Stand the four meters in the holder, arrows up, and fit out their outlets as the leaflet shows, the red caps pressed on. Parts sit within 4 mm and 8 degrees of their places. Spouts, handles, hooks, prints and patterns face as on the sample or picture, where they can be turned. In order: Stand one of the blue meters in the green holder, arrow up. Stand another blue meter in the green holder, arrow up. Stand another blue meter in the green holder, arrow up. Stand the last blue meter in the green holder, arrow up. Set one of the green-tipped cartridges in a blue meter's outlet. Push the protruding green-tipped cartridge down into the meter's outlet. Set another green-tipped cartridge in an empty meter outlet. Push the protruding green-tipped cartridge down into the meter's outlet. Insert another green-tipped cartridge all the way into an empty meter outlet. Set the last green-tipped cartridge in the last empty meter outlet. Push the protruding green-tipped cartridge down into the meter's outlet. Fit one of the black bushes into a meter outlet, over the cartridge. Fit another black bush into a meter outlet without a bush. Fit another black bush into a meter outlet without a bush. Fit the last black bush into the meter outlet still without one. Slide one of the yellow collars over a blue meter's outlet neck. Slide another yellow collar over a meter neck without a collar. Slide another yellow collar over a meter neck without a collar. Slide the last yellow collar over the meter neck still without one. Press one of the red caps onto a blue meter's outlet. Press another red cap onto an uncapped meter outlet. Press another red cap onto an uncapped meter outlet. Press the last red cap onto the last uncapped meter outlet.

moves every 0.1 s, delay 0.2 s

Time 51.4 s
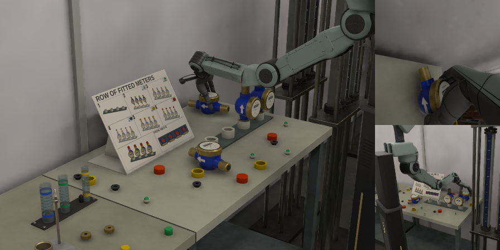C521 R527724886534594503490500599083t520505649i527608650m505607649r484609646e584665803

Rt500506500i500496500m500498500r500495500
Rt501521499i500487500m501494499
Rt502535496i500480500m501490499
Rt502537495i500479499m500489499
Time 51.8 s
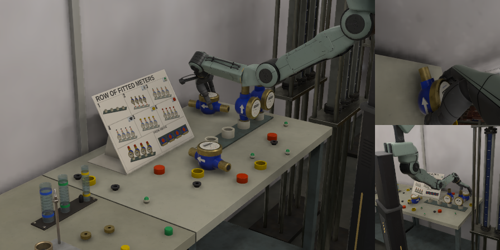C521 R527724886534594503490500599079t520508649i527607650m505604650r484602646e584665803

Rt502539493i500476498m500485498
Ri499475498r500497500
Rt502538494
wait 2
R501491500502501504500
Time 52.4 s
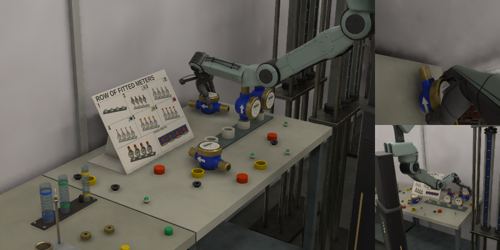C521 R527724886534594504490500599075t520511649i527606650m505604650r484599646e584665803

R501483498504501508500
R501476491505501510500
R502474483506501510500
R503473475507501510500
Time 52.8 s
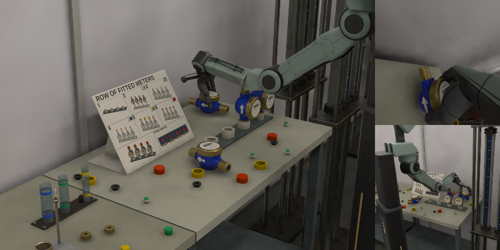C521 R527721885527596507491496599075t521511649i527606650m505604650r484599646e588670801

R502477469507502511500
R502482464506502511500
R504484458507501512500
R503482453509501514500
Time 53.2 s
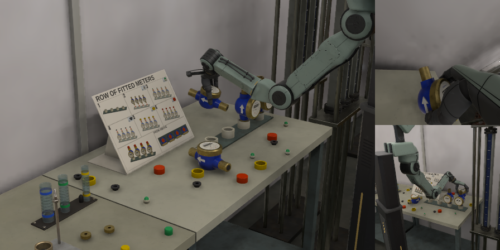C521 R527713874511598516495484599075t521511649i527606650m505604650r484599646e596683791

R504481449510502515500
R504481447510502515500
R503483447510502516500
R503484448509502516500
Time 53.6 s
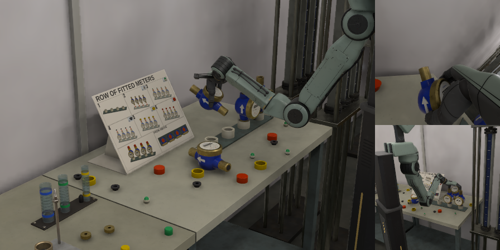C521 R528707853490595530502470596075t520511649i527606650m504603650r484599646e608695776

R504485449509502516500
R504486450509502516500
R503488451509502516500r500494499
R502490452509501517500
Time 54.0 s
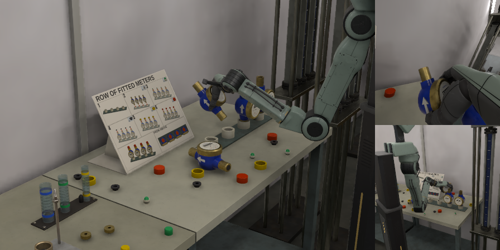C521 R529701831469585543513459590075t519511649i527605650m504603650r484599646e622702762

R502491453509501517500
R503492455509501517500t504539493r500499500
R503493456509501517500
R502494456509501516500
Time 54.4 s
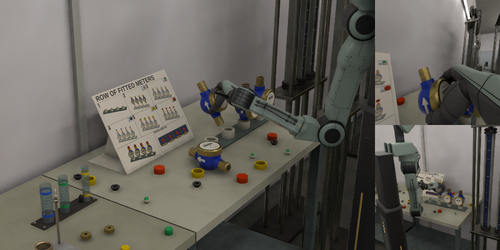C521 R529698811451567555527452583075t518510649i527605650m504603650r484597645e633705755

R501495456509501516500
R501497456509501517500
R501501462508501514500
R501508474506500509500t507540494i500478498r500498500
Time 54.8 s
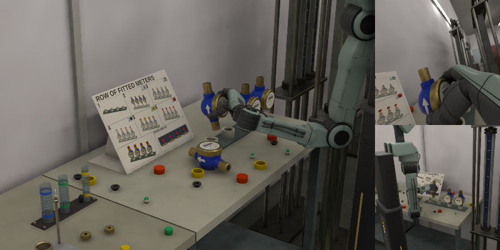C521 R530696792438545564541449576075t517510648i527604650m504603650r484597645e638706752

R500509486504500505500
hold
R500498499500500501500
Rt508540494r501500500
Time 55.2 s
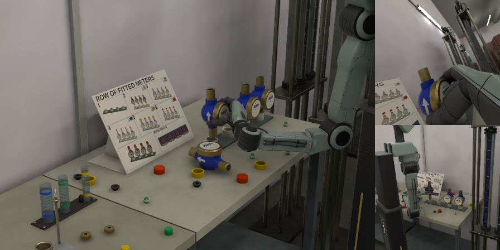C521 R530699782434532568548449571075t517509648i527604650m504603650r484597645e637706750

hold
hold
R501497499r500498500
hold
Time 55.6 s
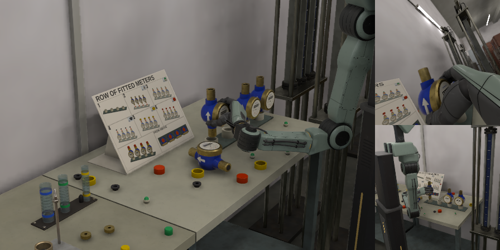C521 R530699782434532568548449571075t518509648i527604650m504603650r484597645e637706750

hold
R502502499501500502500r499500500
R502507498502500503500
R501511498501500502500
R501513499
R501514500
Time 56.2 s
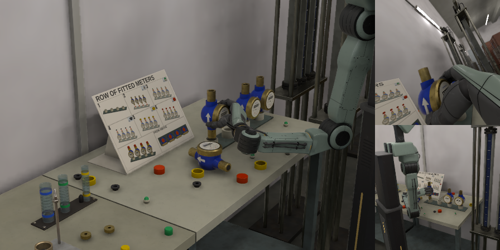C521 R530701782433529568550449570075t518509648i527604650m504602650r483597645e637706750

R501513500
R501509499t508540493
R502505499
hold
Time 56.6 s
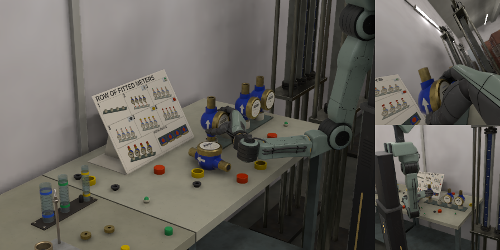C521 R530708782433529568550450570075t518509648i527604650m504602650r483597645e637706750

hold
hold
hold
hold
hold
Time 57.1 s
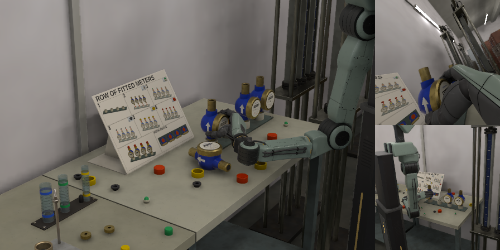C521 R530710782433529568550450571075t520510648i527604650m504602650r483597645e637706750

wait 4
R502497499
hold
hold
hold
R500498499501500500500
R500500499t504530497i499483499m501490499r501500500
R500500499501500500500t501510500i500494500m500497500
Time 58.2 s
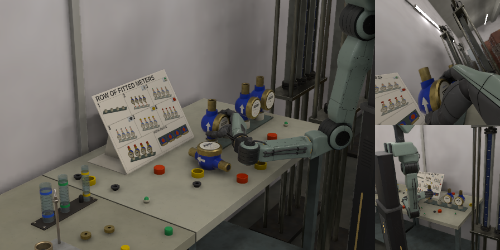C521 R530710782433529568550449570075t520510648i527604650m504602650r483597645e637706750

R500499499t500499500i501500500m500501500r500501500
Ri500501500
Rt501500500m500501500r499501500
Rt501500500i500501500r500502500
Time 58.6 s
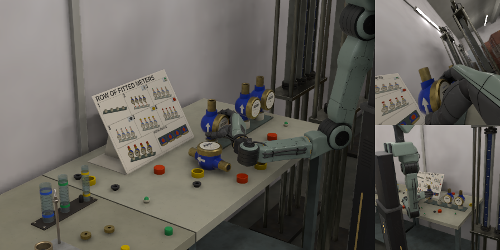C521 R530710782433528569550449570079t519507648i527606650m504604650r483598646e636705749

Rt501498500i500503500m500503500r500503500
Rt501493500i500507500m501507500r500509500
Rt500494500i500506500r500510500
Rt500498500i500502500m501502500
R501500500t500499500i501500500m501501500r501505500
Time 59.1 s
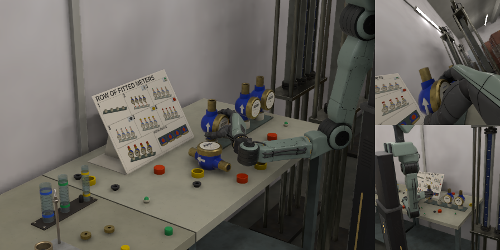C521 R530710781433528569550449570089t520503648i527612650m504609650r483605646e636706749

R503499499t500497500i501504500m501504500r501506500
R504499498t500493500i500507500m500507500r500509500
R504499497i500505500m500506500
R504499497i500501500r500503500
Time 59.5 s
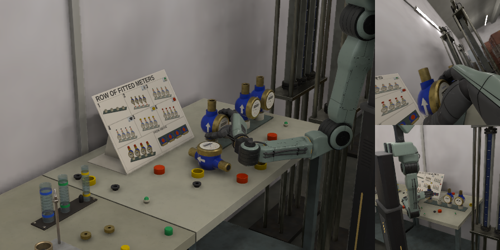C521 R531710781433528569550449570096t520499648i527615650m505613650r484613646e637706750

R504500497i500499500
R503500498
hold
hold
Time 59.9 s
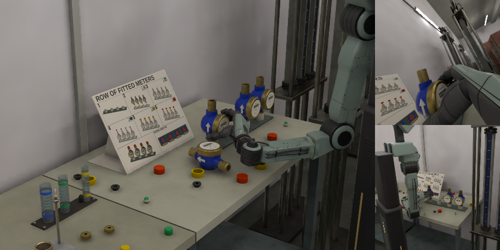C521 R532710780433528568550449570105t520494648i527618650m505618650r484618646e638706750

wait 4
R500501500
hold
hold
hold
R509496494
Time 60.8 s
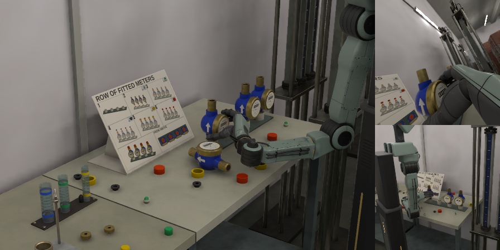C521 R533710780433528569550449570105t520494648i527618650m505618650r484618646e638706750

R519491487500499500500
R525482482499497499500
R524474483498495498500
R512472490497491497500
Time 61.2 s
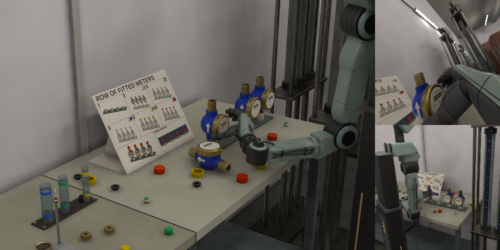C521 R538707776432529568549448571105t520494648i527618650m505618650r484618646e642706751

R499473499496487497500
R493474503496485496500
R492475504496484496500
R492475504496484496500
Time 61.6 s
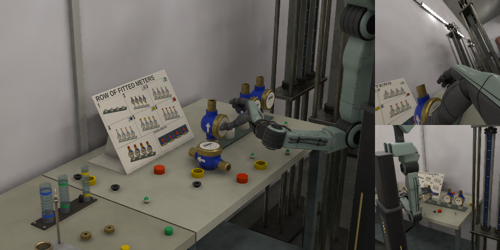C521 R541695772424536554534451580105t520494648i527618650m505618650r484618646e652707755

R492475503497485495500
R491475503497485495500
R491476504497485495500
R493481503498488496500
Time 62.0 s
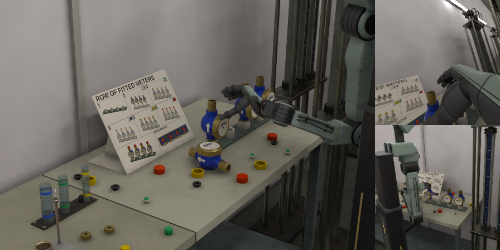C521 R537685772417545532509454588105t520494648i527618650m505618650r484618646e659706758

R495487502499492498500
R497493501
R499497500500499500500
hold
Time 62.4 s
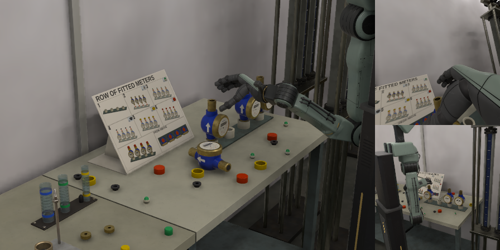C521 R534677773416551517493457590105t520494648i527618650m505618650r484618646e660706757

hold
hold
B493500500
B481500500
B468500500
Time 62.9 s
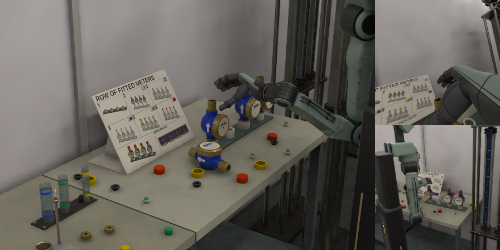C521 R534677773416551517492457590105t520494648i527618650m505618650r484618646e660706757

B458500500
B452500500
B449500500
B450500500
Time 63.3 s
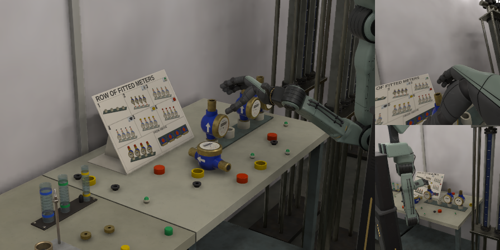C521 R541677762416551517492457590105t520494648i527618650m505618650r484618646e667706746

B455500500
B463500500
B473500500
B486500500
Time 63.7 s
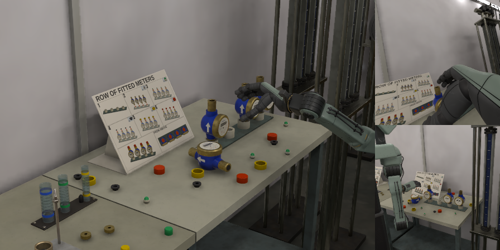C521 R553677743415551517492457590105t520494648i527618650m505618650r484618646e678706728

hold
hold
R499501502
hold
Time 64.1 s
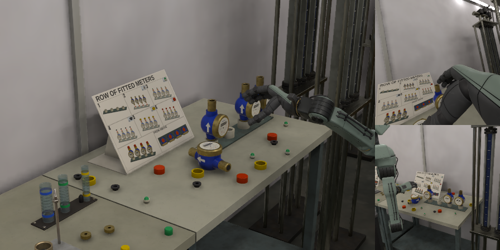C521 R557677736415551517492457590105t520494648i527618650m505618650r484618646e682706721

hold
hold
hold
R497502502499495498500
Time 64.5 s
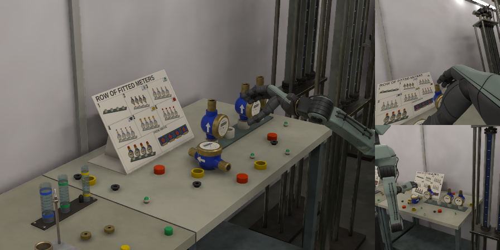C521 R557677737415551517492457590105t520494648i527618650m505618650r484618646e682706721

R494504502499491496500
R492505503499488495500
R490506503498485494500
R490506504498484494500
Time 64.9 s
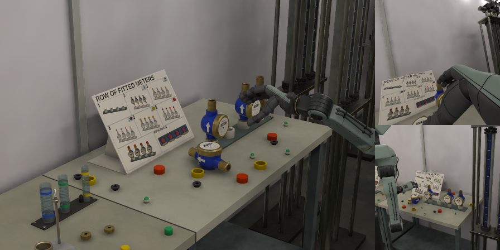C521 R555678737416554511485458590105t520494648i527618650m505618650r484618646e683706721

R490505504499485494500
R490505504500485494500
R490506503500485494500
R489506503500485493500
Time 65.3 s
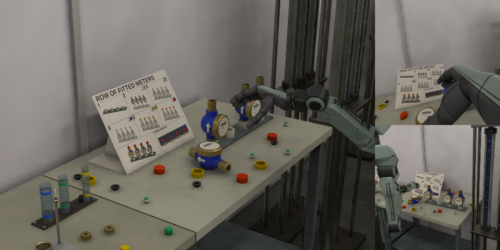C521 R551682738422562490460463584105t520494648i527618650m505618650r484618646e683706719

R488506504500484493500
R488507504501483493500
R488507503501483493500
R487507502502483493500
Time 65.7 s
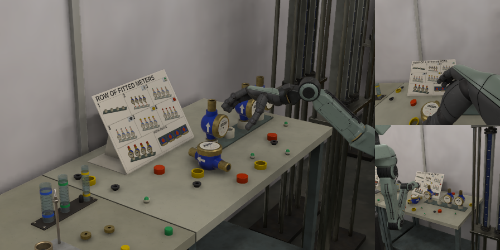C521 R546685738433569472438468571105t520494648i527618650m505618650r484618646e674707719

R487507502503483493500
R487507503503483493500
R487507503503483493500
R487507502503483493500
